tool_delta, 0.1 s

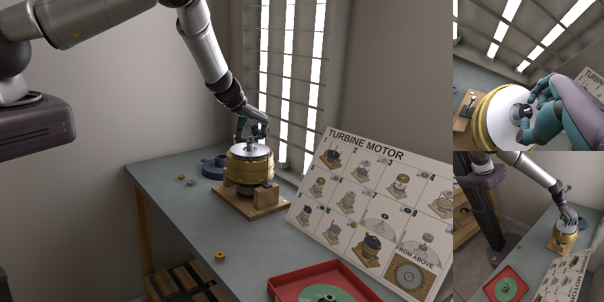R 79 373 1021, 0 100 1, 95 0 31, 18, tips 16 19 107, 18 60 108, 6 44 68, -10 42 61, -21 41 54. Base. Camera 572, 0 37 93, 100 1 0

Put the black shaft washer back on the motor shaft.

R501500478500500500516t499492507i498517499m500500504r500499503l500500502 B500500500
